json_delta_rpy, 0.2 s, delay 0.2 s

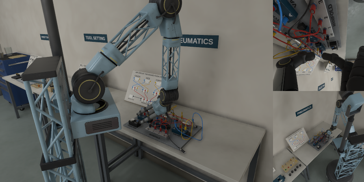R 477 251 146, -3 65 -76, -100 -7 -3, 19, tips 0 -22 158, 30 125 157, 0 20 160, -30 124 157. Camera 58 -880 795, 23 90 -37, 96 -27 -6

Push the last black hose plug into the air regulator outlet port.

{"arm": {"position": {"x": 5.3, "y": -25.2, "z": 18.4}, "rotation": {"roll": -6.6, "pitch": -4.3, "yaw": 1.6}}}
